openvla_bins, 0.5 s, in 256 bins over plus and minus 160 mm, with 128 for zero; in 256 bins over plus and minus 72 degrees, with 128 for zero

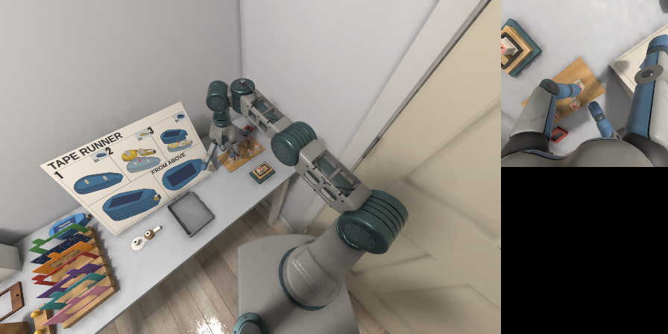R -97 -66 798, 0 57 82, -75 -54 38, 28, tips 0 -24 157, 124 0 138, 0 24 157, -124 0 138. Base. Camera 684, 0 -57 -82

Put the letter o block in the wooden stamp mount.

137 131 126 128 132 134 45 128 128 128 128 128 128 128 128 128 128 128 128 128 128 128
